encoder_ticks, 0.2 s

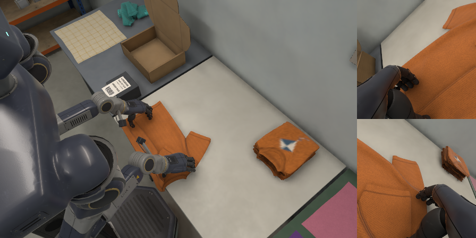R joints 6 -29 -28 106 -37 -50 42, 316 -107 16, 0 0 -100, 98 -19 0, 96, tips 15 -10 124, 21 100 125, 4 105 125, -13 101 122, -28 100 105. L joints 11 -29 -8 109 4 -44 -13, 328 174 17, 0 0 -100, -99 10 0, 66, tips 15 -5 124, 21 -85 125, 4 -86 125, -13 -86 122, -27 -89 109. Torso joints 668. Base. Camera 126 -515 1046, 27 48 -83, 80 -60 -8
2117,1722,1735,3254,1627,1478,2527,96,15,-10,124,21,100,125,4,105,125,-13,101,122,-28,100,105,2171,1714,1959,3289,2096,1553,1896,66,15,-5,124,21,-85,125,4,-86,125,-13,-86,122,-27,-89,109,668,0,0,2048

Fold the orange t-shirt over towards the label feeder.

2117,1721,1735,3253,1627,1478,2527,79,15,6,127,21,95,127,4,99,126,-13,97,121,-28,98,106,2171,1713,1960,3287,2097,1556,1895,57,15,-13,124,21,-81,125,4,-83,125,-13,-80,122,-27,-82,109,668,0,0,2048
